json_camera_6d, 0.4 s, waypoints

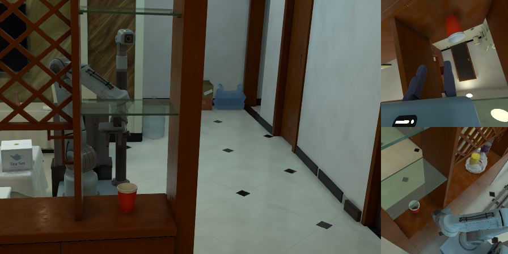R -285 63 1956, 3 88 -47, 100 -4 0, 36. Base. Camera 1839, 5 -96 -29
{"arm": {"position": [-0.285, 0.063, 1.956], "rotation": [0.021, 0.473, 0.881, 0.999, -0.040, -0.002], "gripper": 0.036}, "base": [0.000, 0.000, 0.000]}

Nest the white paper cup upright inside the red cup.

{"done": true}
